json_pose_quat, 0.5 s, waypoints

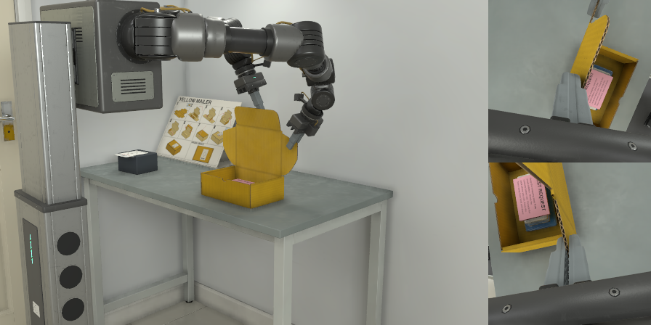R 631 -145 190, -5 57 -82, 100 8 -1, 2. L 617 -11 295, 19 -36 -91, -97 -24 -11, 0. Base. Camera -665 -1458 525, 63 75 -21, 77 -64 0
{"right": {"position": [0.631, -0.145, 0.190], "rotation": [0.224, -0.649, -0.698, -0.200], "gripper": 0.002}, "left": {"position": [0.617, -0.011, 0.295], "rotation": [0.083, 0.763, -0.612, 0.190], "gripper": 0.000}, "base": [0.000, 0.000, 0.000]}

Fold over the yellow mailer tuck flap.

{"right": {"position": [0.632, -0.145, 0.188], "rotation": [0.225, -0.653, -0.695, -0.199], "gripper": 0.000}, "left": {"position": [0.573, -0.014, 0.232], "rotation": [0.084, 0.761, -0.614, 0.190]}, "base": [0.000, 0.000, 0.001]}
